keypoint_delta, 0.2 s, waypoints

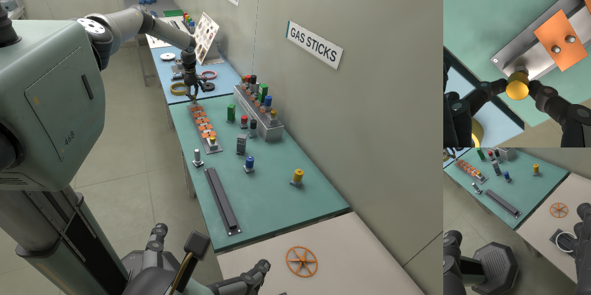R -23 336 153, 28 58 77, 90 13 -42, 126, tips 0 -75 145, 23 74 147, 0 74 147, -23 74 147. L -160 722 1241, 3 100 3, -43 4 -90, 20, tips 0 20 144, 23 -79 145, 0 -17 145, -23 -78 145. Base. Camera 798, 0 67 75, 100 0 0

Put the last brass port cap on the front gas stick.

R500500500500499500500500500 L500502501499500516502501478t500480492i500500500m500531484r500500499 B500500500
